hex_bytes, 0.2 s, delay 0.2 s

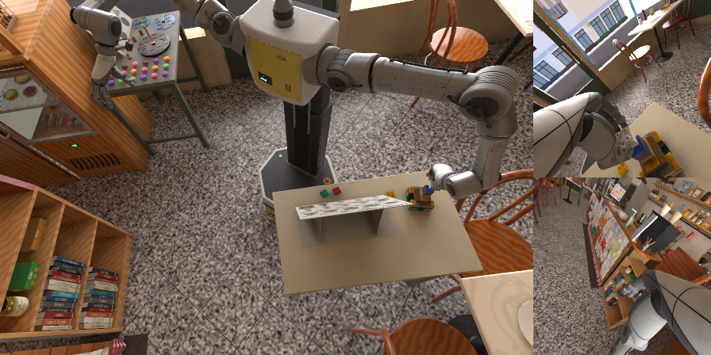R -624 713 745, 0 100 0, -58 0 -82, 104, tips 9 -10 133, 25 112 135, 6 113 135, -11 113 131. L 569 1080 495, 0 100 0, -11 0 -99, 26, tips 15 -29 134, 25 -71 135, 7 -71 135, -11 -47 60. Base. Camera 1268, -10 88 46, 99 11 0

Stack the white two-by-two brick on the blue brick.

80080080080080080000080080080080080080080080080080080080080180E864800800800E51800800800800800800800800800800800800800800800
